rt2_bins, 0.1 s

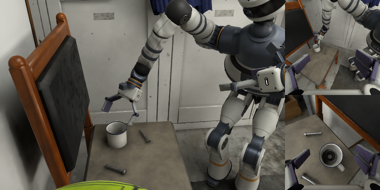R 514 -373 602, 66 -6 -75, 5 -99 12, 120. L 441 48 872, -30 -82 -48, -94 35 -2, 120. Camera 1087 231 1187, -67 -55 -50, -63 78 0

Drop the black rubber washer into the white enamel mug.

0 125 128 139 128 128 128 0 128 128 128 128 128 128 0
